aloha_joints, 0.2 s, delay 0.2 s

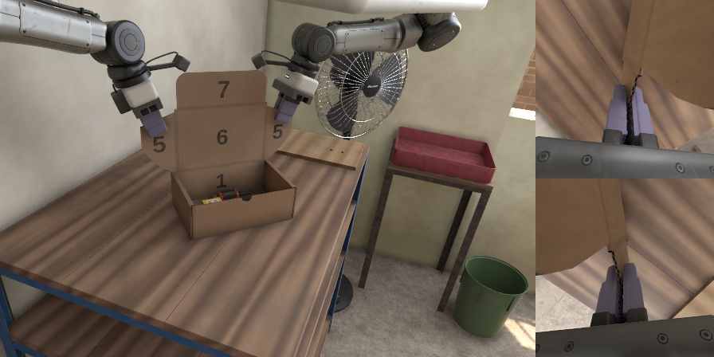R joints 28 53 -74 131 40 -66 0, 286 -151 1025, 9 33 -94, 96 -27 0, 3. L joints 59 44 -98 114 67 -57 -34, 366 122 1025, -9 -33 -94, -96 27 0, 3. Torso joints 591. Base. Camera -322 477 1329, 63 -62 -47, -67 -74 8
[1.024, 0.769, -1.705, 1.995, 1.177, -0.990, -0.590, 0.03, 0.486, 0.924, -1.294, 2.289, 0.697, -1.153, 0.007, 0.04, 0.591, 0.000, 0.000, 0.000]

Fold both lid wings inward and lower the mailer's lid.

[0.996, 0.785, -1.688, 2.026, 1.112, -0.987, -0.458, 0.00, 0.442, 0.913, -1.272, 2.310, 0.625, -1.180, 0.132, 0.00, 0.591, 0.000, 0.000, 0.000]
